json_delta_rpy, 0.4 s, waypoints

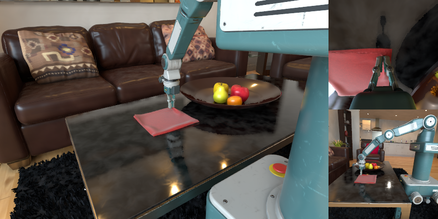R 648 -98 466, 8 -1 -100, 0 -100 1, 2. Base. Camera -49 347 790, 80 -46 -38, -52 -85 -5

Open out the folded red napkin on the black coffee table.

{"arm": {"position": {"x": -110.3, "y": -0.7, "z": 105.7}, "rotation": {"roll": 0.1, "pitch": 3.1, "yaw": 0.1}, "grip": 0.07}, "base": {"forward": -0.1, "left": 0.0, "turn_left": 0.0}}
